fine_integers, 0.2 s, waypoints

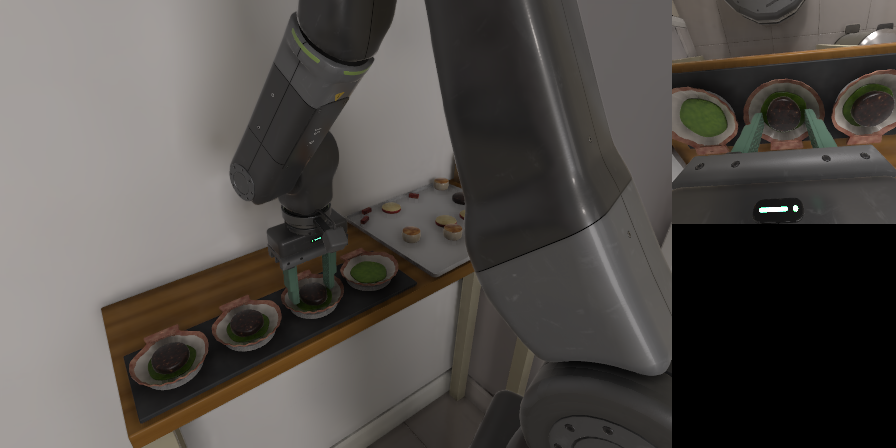R 464 -111 36, 6 -2 -100, 34 94 0, 53. Base. Camera 104 265 443, 54 -68 -49, -80 -60 -6
46380,-11077,3600,5323,30323,-120,5344,0,0,0

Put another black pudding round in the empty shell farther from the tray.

46436,-11088,3773,5320,30310,-120,5526,1,-5,0
